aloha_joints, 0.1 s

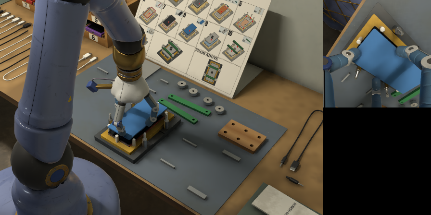R joints 10 12 24 132 -8 37 7, 377 70 65, 0 1 -100, 98 21 0, 71, tips 0 -41 146, 40 21 146, -40 21 146. Torso joints 474. Base. Camera -268 -530 865, 60 47 -65, 63 -78 2
[0.182, 0.214, 0.426, 2.305, -0.135, 0.645, 0.128, 0.50, 0.000, -0.041, 0.146, 0.040, 0.021, 0.146, -0.040, 0.021, 0.146, 0.474, 0.000, 0.000, 0.000]

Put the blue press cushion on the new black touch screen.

[0.175, 0.230, 0.420, 2.311, -0.149, 0.622, 0.140, 0.40, 0.000, -0.039, 0.146, 0.030, 0.018, 0.145, -0.031, 0.018, 0.145, 0.474, 0.000, 0.000, 0.000]
